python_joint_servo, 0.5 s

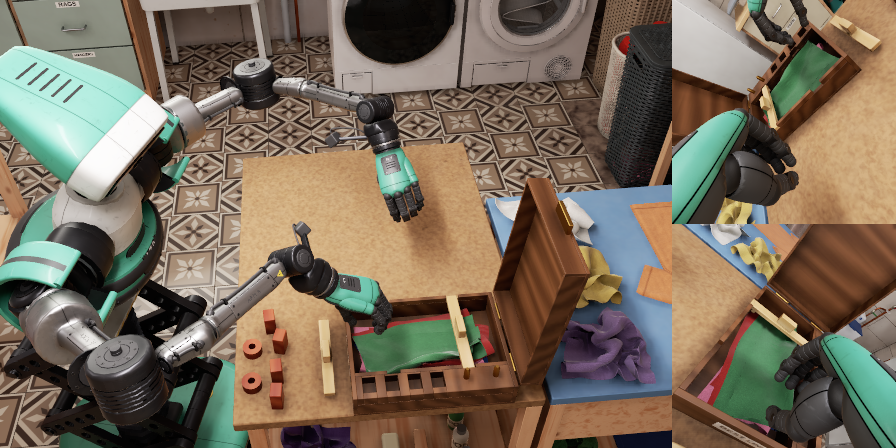R joints 123 40 -108 109 67 -58 64, 575 -58 121, 9 2 -100, 96 26 9, 27, tips 15 26 124, 21 68 126, 4 68 125, -13 69 122, -27 70 109. L joints 103 58 -82 89 110 -61 -51, 608 213 141, 25 1 -97, -29 96 -6, 4, tips 15 -38 125, 21 -56 125, 4 -56 125, -12 -57 121, -27 -59 109. Torso joints 177. Base. Camera 716 -871 1171, -16 70 -70, 98 18 -4
right.servo_j([2.155, 0.694, -1.879, 1.898, 1.162, -1.016, 1.118])
right.gripper.move(0.027)
right.move_thumb(0.015, 0.026, 0.124)
right.move_index(0.021, 0.068, 0.126)
right.move_middle(0.004, 0.068, 0.125)
right.move_ring(-0.013, 0.069, 0.122)
right.move_little(-0.027, 0.070, 0.109)
left.servo_j([1.801, 1.014, -1.425, 1.547, 1.921, -1.069, -0.886])
left.gripper.move(0.004)
left.move_thumb(0.015, -0.038, 0.125)
left.move_index(0.021, -0.056, 0.125)
left.move_middle(0.004, -0.056, 0.125)
left.move_ring(-0.012, -0.057, 0.121)
left.move_little(-0.027, -0.059, 0.109)
torso.move(0.177)
base.move(0.000, 0.000, 0.000)

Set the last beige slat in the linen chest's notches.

right.servo_j([2.163, 0.848, -1.926, 2.183, 1.035, -1.065, 1.263])
right.move_little(-0.027, 0.071, 0.109)
left.move_thumb(0.015, -0.037, 0.125)
left.move_index(0.021, -0.057, 0.125)
left.move_middle(0.004, -0.057, 0.125)
left.move_ring(-0.012, -0.057, 0.122)
left.move_little(-0.027, -0.060, 0.109)
